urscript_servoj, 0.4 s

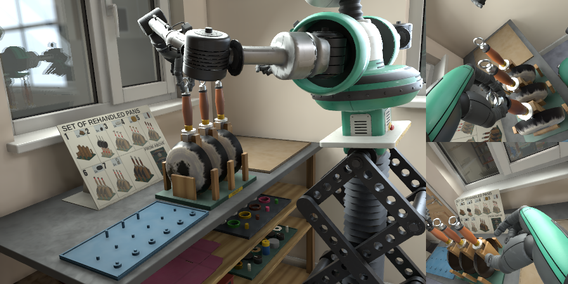R joints 76 105 -71 137 131 -25 32, 389 -182 383, 1 88 -47, 100 -2 0, 21, tips 14 22 125, 15 72 126, 6 43 74, -10 40 66, -22 39 59. L joints 99 60 -78 94 123 -82 -52, 468 202 363, 0 -1 -100, -4 100 -1, 12, tips 17 -33 124, 24 -58 125, 6 -61 124, -10 -43 56, -22 -42 51. Torso joints 288. Base. Camera -275 1145 490, 55 -80 -25, -83 -56 -6
servoj([1.3306, 1.8360, -1.2315, 2.3899, 2.2921, -0.4404, 0.5509]) # right
rq_move(199) # right
set_thumb([0.014, 0.022, 0.125]) # right
set_index([0.015, 0.072, 0.126]) # right
set_middle([0.006, 0.043, 0.074]) # right
set_ring([-0.010, 0.040, 0.066]) # right
set_little([-0.022, 0.039, 0.059]) # right
servoj([1.7313, 1.0559, -1.3657, 1.6371, 2.1515, -1.4369, -0.9028]) # left
rq_move(223) # left
set_thumb([0.017, -0.033, 0.124]) # left
set_index([0.024, -0.058, 0.125]) # left
set_middle([0.006, -0.061, 0.124]) # left
set_ring([-0.010, -0.043, 0.056]) # left
set_little([-0.022, -0.042, 0.051]) # left
set_torso([0.288])
set_base([0.000, 0.000, 0.0000])

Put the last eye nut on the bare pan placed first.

servoj([1.3289, 1.8337, -1.2375, 2.3883, 2.2928, -0.4373, 0.5456]) # right
set_little([-0.021, 0.040, 0.059]) # right
servoj([1.7075, 0.7430, -1.3401, 1.2677, 2.2166, -1.9511, -1.6255]) # left
rq_move(255) # left
set_thumb([0.017, -0.034, 0.124]) # left
set_index([0.024, -0.057, 0.125]) # left
set_ring([-0.010, -0.044, 0.055]) # left
set_torso([0.289])
set_base([0.000, 0.000, 0.0004])
